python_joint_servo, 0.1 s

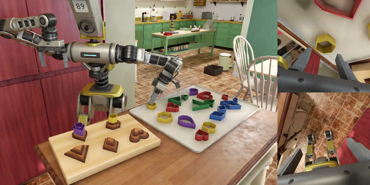R joints 127 36 -90 112 -54 98 -102, 325 -106 252, 0 0 -100, 0 -100 0, 110. L joints 122 117 -113 124 108 -98 103, 232 380 58, -1 -44 -90, 100 -2 0, 60. Torso joints 401. Base. Camera 1271 460 546, -91 -13 -40, -15 99 1
right.servo_j([2.217, 0.626, -1.573, 1.946, -0.940, 1.719, -1.773])
right.gripper.move(0.110)
left.servo_j([2.128, 2.047, -1.971, 2.168, 1.880, -1.711, 1.791])
left.gripper.move(0.060)
torso.move(0.401)
base.move(0.000, 0.000, 0.000)

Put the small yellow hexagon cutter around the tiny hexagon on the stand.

left.servo_j([2.117, 2.046, -1.992, 2.163, 1.864, -1.688, 1.775])
